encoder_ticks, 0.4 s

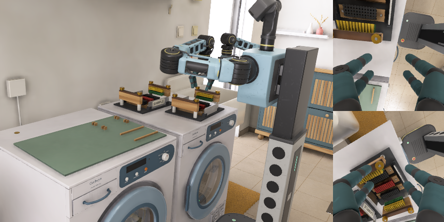R joints 83 66 -65 130 -81 105 91, 361 -227 1045, 1 0 -100, -89 45 -1, 59, tips 18 -38 131, 19 38 131, -19 38 131, -19 -38 131. L joints 93 32 -77 123 -80 100 -80, 338 59 1045, 1 -1 -100, -99 -14 -1, 59, tips 18 38 131, 19 -38 131, -19 -37 131, -19 38 131. Torso joints 696. Base. Camera -478 1460 1420, 56 -77 -30, -80 -60 6
2992,2804,1305,3526,1127,3245,3080,59,18,-38,131,19,38,131,-19,38,131,-19,-38,131,3109,2416,1171,3449,1136,3190,1139,59,18,38,131,19,-38,131,-19,-37,131,-19,38,131,696,0,0,2048

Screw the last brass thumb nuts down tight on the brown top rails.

3000,2865,1336,3587,1184,3256,3090,60,18,-38,131,19,38,131,-19,38,131,-19,-38,131,3121,2441,1201,3516,1186,3204,1189,60,18,38,131,19,-38,131,-19,-38,131,-19,38,131,696,0,0,2048
